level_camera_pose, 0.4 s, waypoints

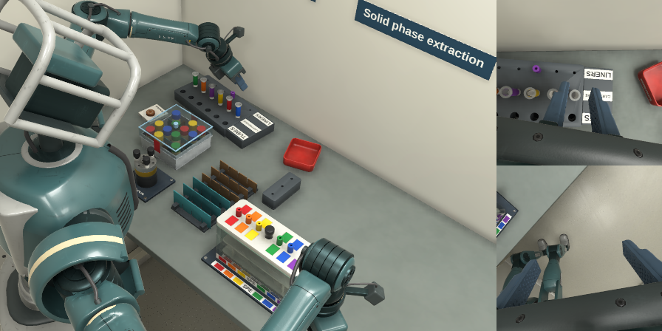R 155 912 552, 0 100 0, 32 0 -95, 110. L 32 1034 1454, 43 86 28, 56 -1 -83, 28. Base. Camera 1188, 4 68 73, 100 -6 0
R539728388500600500532500405110 L508759614543586528556499417028 B500500500

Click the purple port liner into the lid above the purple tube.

L504767634537587534568500426028 B500499500
